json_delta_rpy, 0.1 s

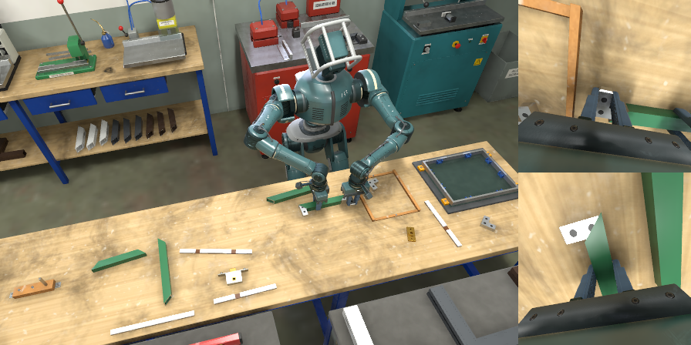R 480 -175 916, 1 0 -100, -100 0 -1, 30. L 511 -22 919, 1 -2 -100, -3 -100 2, 22. Base. Camera 1442 -589 2250, -67 11 -73, 22 97 -5

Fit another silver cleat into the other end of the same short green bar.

{"right": {"grip": 0.00}, "left": {"position": {"x": -0.4, "y": -2.7, "z": 0.2}, "grip": 0.01}}
